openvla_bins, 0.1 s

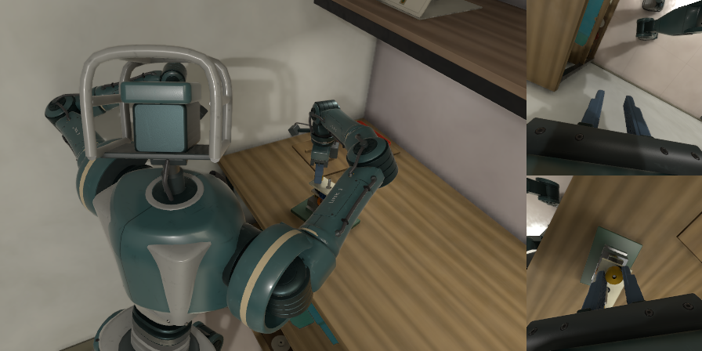R 161 0 1275, -1 79 62, 22 -60 77, 26. L -228 -88 1252, -1 78 62, -75 41 -52, 32. Base. Camera 930, 1 -78 -62

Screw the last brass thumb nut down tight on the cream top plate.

128 128 128 127 160 154 37 128 128 128 128 128 128 75 128 128 128
